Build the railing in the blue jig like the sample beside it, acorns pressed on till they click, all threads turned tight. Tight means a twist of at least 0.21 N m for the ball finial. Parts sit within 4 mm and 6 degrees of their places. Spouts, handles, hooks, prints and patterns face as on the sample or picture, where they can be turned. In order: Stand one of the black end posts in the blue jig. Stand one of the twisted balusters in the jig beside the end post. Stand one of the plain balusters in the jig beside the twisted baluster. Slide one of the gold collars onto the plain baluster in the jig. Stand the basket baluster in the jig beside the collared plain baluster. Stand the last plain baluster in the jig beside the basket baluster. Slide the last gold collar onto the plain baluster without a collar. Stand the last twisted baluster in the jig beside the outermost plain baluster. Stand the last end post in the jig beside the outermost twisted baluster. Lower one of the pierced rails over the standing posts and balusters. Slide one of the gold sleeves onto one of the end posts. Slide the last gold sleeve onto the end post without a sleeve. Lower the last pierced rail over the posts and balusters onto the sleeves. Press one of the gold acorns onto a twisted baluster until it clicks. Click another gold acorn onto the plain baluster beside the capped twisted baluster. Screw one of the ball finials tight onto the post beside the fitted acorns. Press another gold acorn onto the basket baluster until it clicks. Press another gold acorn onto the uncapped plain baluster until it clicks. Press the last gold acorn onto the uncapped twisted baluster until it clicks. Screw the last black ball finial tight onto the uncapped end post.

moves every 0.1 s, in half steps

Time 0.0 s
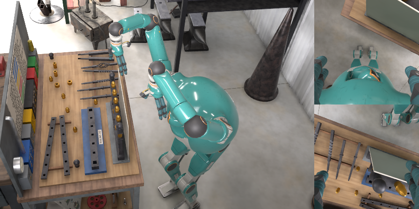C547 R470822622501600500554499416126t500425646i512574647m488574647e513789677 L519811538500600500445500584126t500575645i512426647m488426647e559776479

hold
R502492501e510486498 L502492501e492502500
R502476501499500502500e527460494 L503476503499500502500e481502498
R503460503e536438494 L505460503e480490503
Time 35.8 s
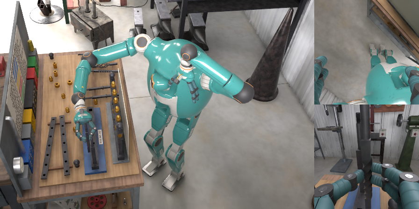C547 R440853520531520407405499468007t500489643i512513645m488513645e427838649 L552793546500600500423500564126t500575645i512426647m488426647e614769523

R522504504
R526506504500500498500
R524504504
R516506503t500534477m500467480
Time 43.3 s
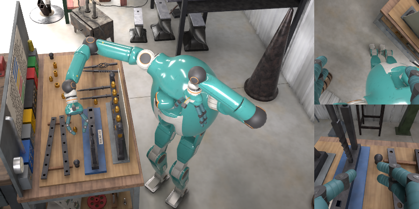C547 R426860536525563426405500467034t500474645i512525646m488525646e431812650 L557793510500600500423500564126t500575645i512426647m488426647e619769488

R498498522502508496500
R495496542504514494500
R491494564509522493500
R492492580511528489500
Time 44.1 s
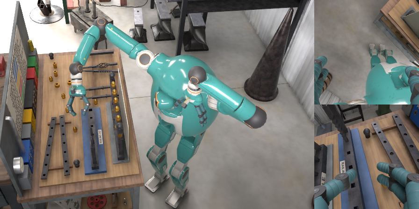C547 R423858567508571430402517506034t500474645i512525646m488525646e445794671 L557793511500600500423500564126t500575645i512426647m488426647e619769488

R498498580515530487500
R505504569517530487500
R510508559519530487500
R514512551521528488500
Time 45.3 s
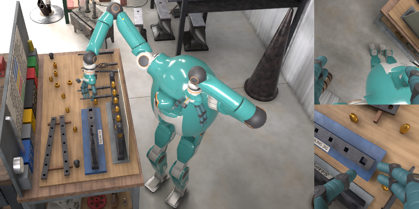C547 R432866602496595468435522572034t500474645i512525646m488525646e464774679 L557793511500600500423500564126t500575645i512426647m488426647e619769488

R518516548521528488500
R519514546521528488500
R517514545521528488500
R519516546521528488500
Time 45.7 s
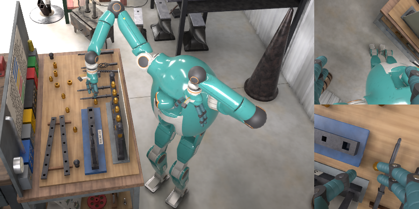C547 R436869612499598482451516586034t500474645i512525646m488525646e466770677 L557793511500600500423500564126t500575645i512426647m488426647e619769488

R519516546521528488500
R517516545521526488500
R517518543519526487500
R513520535515522491500
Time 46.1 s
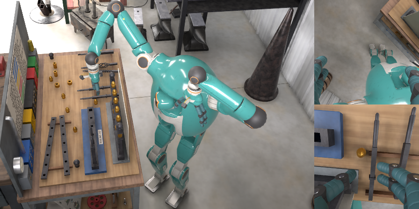C547 R440873623508600498473504596034t500474645i512525646m488525646e466769675 L557793511500600500423500564126t500575645i512426647m488426647e619769488

R510522527513516493500
R507520517508510495500
R503514508
hold
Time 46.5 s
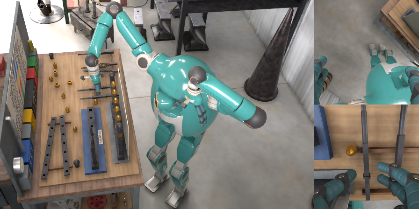C547 R441877626510599502479500598034t500474645i512525646m488525646e464769674 L557793511500600500423500564126t500575645i512426647m488426647e619769488

R500502500
hold
hold
R500524500502502496500t500504500i500496500m500497500
R502548498502502494500m500496500
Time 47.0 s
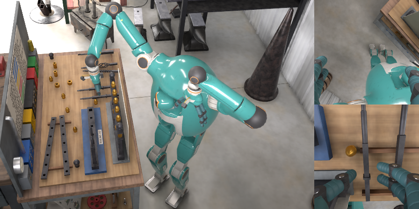C547 R441879626511599503480500598033t500475645i512525646m488525646e462771674 L558793511500600500423500564126t500575645i512426647m488426647e619769488

R502554498500502494500t500505500i500496500m500496500
R500546498t500505500i500496500m500496500
R500532500t500504500i500496500m500496500
R500518500t500504500i500496500m500496500
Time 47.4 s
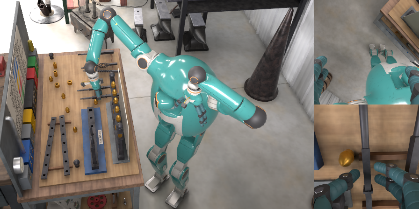C547 R442889626514599503481500598022t500481645i512519646m488520646e455779673 L557793511500600500423500564126t500575645i512426647m488426647e619769488

Rt500504500i500496500m500496500
Rt500504500i500496500m500496500
Rt500504500i500496500m500496500
Rt500504500i500496500m500496500
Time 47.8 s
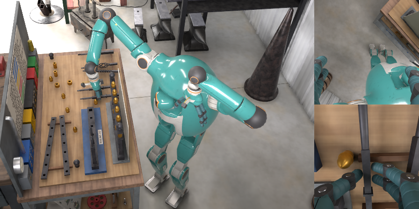C547 R442890626514599503481500598013t500485645i512515646m488515646e454779673 L557793511500600500423500564126t500575645i512426647m488426647e619769488

Rt500504500i500496500m500496500
Rt500499500i500495500m500496500
Rt500508497i500494498m500495498
Rt500525486i500481491m500482491
Rt500539472i500471482m500471483
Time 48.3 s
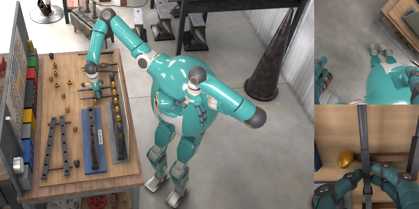C547 R442890626514599503481500598007t500488645i512512646m488512646e454779673 L557793511500600500423500564126t500575645i512426647m488426647e619769488

R500498500t500541467i500467479m500468480
R500488500t500540468i500467479m500467480
R500476500t500539469
R500460500t500539470i500466479
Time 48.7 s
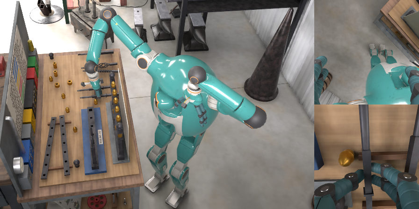C547 R442888626514599503481500598005t500490644i512512646m488512646e456777673 L557793511500600500423500564126t500575645i512426647m488426647e619769488

R500446500
R500444498
R500452500
R500472500
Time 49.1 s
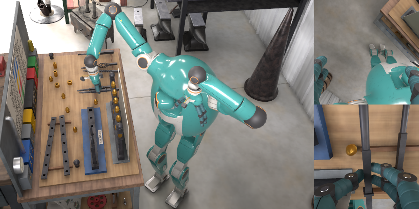C547 R442876626514599503480500598005t500490644i512512646m488512646e463770673 L557793511500600500423500564126t500575645i512426647m488426647e619769488

hold
hold
hold
R496496498500496502500
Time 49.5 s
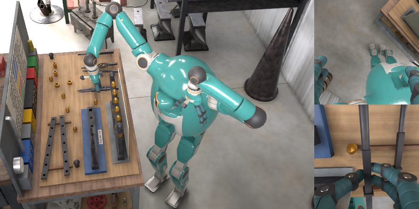C547 R442875626514599503480500598005t500490644i512512646m488512646e463770674 L557793511500600500423500564126t500575645i512426647m488426647e619769488

R490494495498492504500
R481490492495486508500
R471488490491480511500
R463484487489474515500
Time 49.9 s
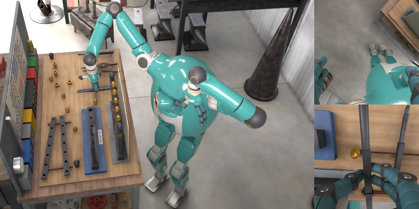C547 R438874624508600500470502595005t500490644i512512646m488512646e464769674 L557793511500600500423500564126t500575645i512426647m488426647e619769488

R459482487489472517500
R459482487489470519500
R459482487489470519500
R459482485489470517500
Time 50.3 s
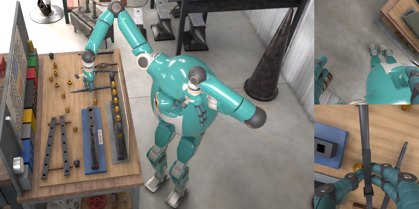C547 R429871621496600492452505588005t500490644i512512646m488512646e466769676 L557793511500600500423500564126t500575645i512426647m488426647e619769488

R459482483489470517500
R464480475487472519500t500538471m500466479
R471476466484474521500
R482468448482476521500
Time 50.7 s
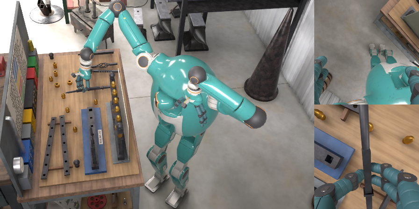C547 R420867616485597480433505574005t500490644i512512646m488512646e468770678 L557793511500600500423500564126t500575645i512426647m488426647e619769488

R491464435478480520500
R498462424476482522500
R500460418476484522500
R502462418474484520500
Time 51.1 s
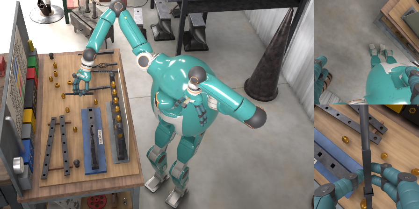C547 R418858599473587460421504561005t500490644i512512646m488512646e467770678 L557793511500600500423500564126t500575645i512426647m488426647e619769488

R500462418474482520500
R500462418474482522500e478516496
R502462418474482520500
R506470424475480518500
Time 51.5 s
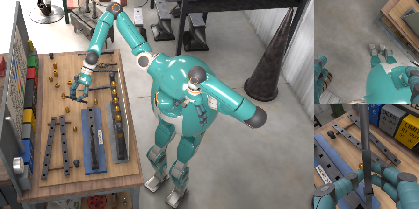C547 R418850582467575442414502551005t500490644i512512646m488512646e463773677 L557793511500600500423500564126t500575645i512426647m488426647e620769488

R509478429477478516500
R517488433477474512500
R521494439477472508500
R520498443477472508500
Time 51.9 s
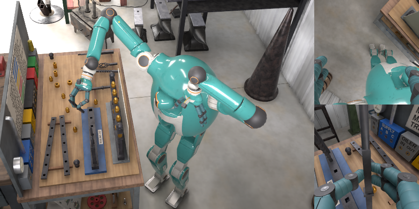C547 R422846565474558423405501532005t500490644i512512646m488512646e455782676 L557793511500600500423500564126t500575645i512426647m488426647e619769488

R521500441477472508500
R523502442479470508500
R523500442479470508500
R525500442477472506500
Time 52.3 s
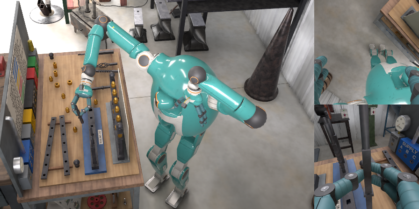C547 R427845552489542410401498511005t500490644i512512646m488512646e446793672 L557793511500600500423500564126t500575645i512426647m488426647e619769488

R527502442478474504500
R531504442476478502500t500538472i500465478
R532506446474482498500
R527512458478488494500
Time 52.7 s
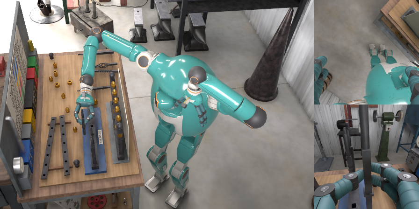C547 R434846539505525403400497494005t500490644i512512646m488512646e438808666 L557793511500600500423500564126t500575645i512426647m488426647e620769488

R522514470483492493500
R515514483488496495500
R506512494
hold
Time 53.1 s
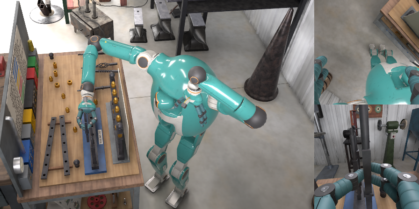C547 R437849534509516402400500491005t500490644i512511646m488512646e437820664 L557793511500600500423500564126t500575645i512426647m488426647e619769488

R500502500
hold
hold
R512502501
R524508504498500498500
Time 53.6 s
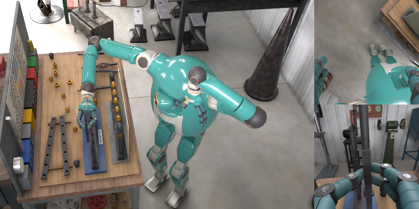C547 R438849534509516402400500491005t500490644i512511646m488512646e437821664 L557793511500600500423500564126t500575645i512426647m488426647e620769488

R528512506
R524510506498500498500
R516508503498500498500
R506508500
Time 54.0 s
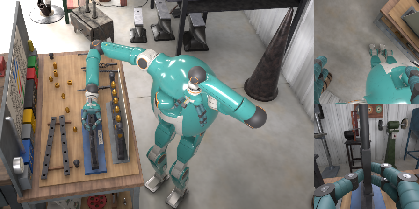C547 R443852536509514401400501491005t500490644i512511646m488512646e438829667 L557793511500600500423500564126t500575645i512426647m488426647e619769488

R502510500
R500512500
R500516500
R500518500
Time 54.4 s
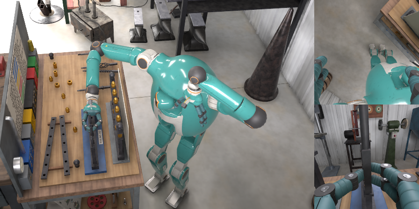C547 R443854535509514401400502491005t500490644i512511646m488512646e439832667 L557793511500600500423500564126t500575645i512426647m488426647e619769488

R500520500
R500522500
R500520500
R500514500
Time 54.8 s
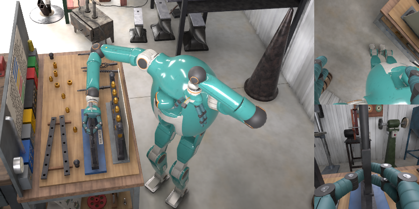C547 R443859535509514401400502491005t500490644i512511646m488512646e439835666 L557793511500600500423500564126t500575645i512426647m488426647e619769488

R500508500t500537473i500465477m500466478
hold
hold
Rt500521489i500481490m500481491
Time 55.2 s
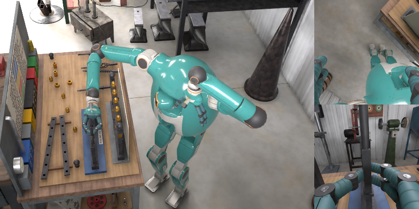C547 R443860535509514401400502491005t500490644i512511646m488512646e439835666 L557793511500600500423500564126t500575645i512426647m488426647e620769488

Rt500501500i500499500m500500501
Rt500499500i500501500m500501500
Rt500498500i500502500m500502500
Rt500497499i500503499m500503499
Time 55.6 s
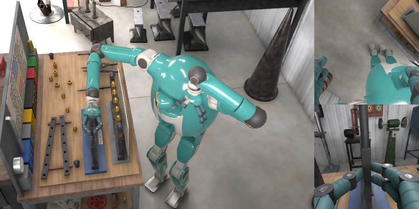C547 R443860535509514401400502491011t500487645i512514646m488514646e439835666 L557793511500600500423500564126t500575645i512426647m488426647e619769488

R500500500
Ri500502500
Rt500498500i500502500
Rt500497501i500502501m500501501
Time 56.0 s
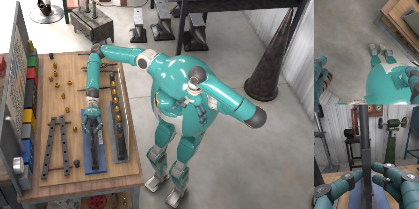C547 R443860535509514401400502491015t500485644i512516646m488516646e439835666 L557793511500600500423500564126t500575645i512426647m488426647e619769488

Rm500501501
Rm500501501
Rt500498501m500501500
hold
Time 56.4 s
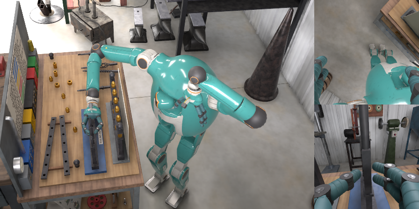C547 R443860535509514401400502491019t500482645i512518647m488518647e439835666 L557793511500600500423500564126t500575645i512426647m488426647e619769488

hold
hold
hold
hold
